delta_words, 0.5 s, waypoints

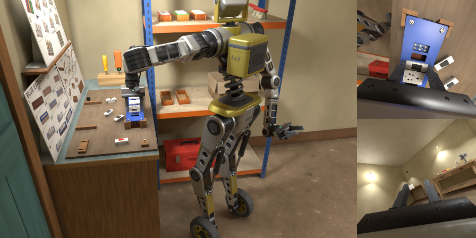R 611 724 1231, 43 -49 -76, -78 22 -59, 40. L -221 599 1236, -1 100 1, -99 0 -16, 54. Base. Camera 1504, 0 47 88, 100 1 0

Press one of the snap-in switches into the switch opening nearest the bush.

R left 1 up 1 tipaway 0 L down 2 near 1 tipaway 0 close 10 B500500500
